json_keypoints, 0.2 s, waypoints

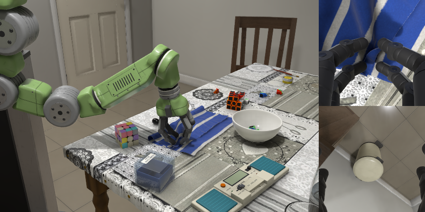R 634 2 135, 0 0 -100, 0 100 0, 126, tips 18 -74 147, 18 74 147, -18 74 147, -18 -74 147. L 65 634 25, -8 19 -98, 30 94 16, 11, tips 18 15 147, 18 -13 147, -18 -15 147, -18 14 146. Camera 924 560 517, -91 2 -41, 3 100 -1
{"right": {"points": [634.2, 2.2, 254.9, 634.0, -71.1, 135.0, 633.9, 75.0, 134.7], "thumb": [18.4, -73.8, 146.7], "index": [18.4, 73.6, 146.7], "middle": [-18.4, 73.6, 146.7], "ring": [-18.4, -73.6, 146.7]}, "left": {"points": [74.6, 611.7, 142.1, 69.2, 649.0, 27.1, 59.8, 619.5, 22.2], "thumb": [18.4, 14.6, 146.9], "index": [18.4, -12.8, 146.6], "middle": [-18.4, -14.5, 146.6], "ring": [-18.4, 13.7, 146.5]}}

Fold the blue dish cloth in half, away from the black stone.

{"right": {"points": [634.1, 1.5, 254.8, 634.1, -71.6, 134.9, 634.0, 74.5, 134.8]}, "left": {"points": [78.6, 616.4, 142.2, 74.5, 657.8, 27.9, 62.4, 620.2, 21.7], "thumb": [18.4, 17.3, 147.1], "index": [18.4, -18.3, 146.2], "middle": [-18.4, -17.6, 147.0], "ring": [-18.4, 18.8, 146.5]}}
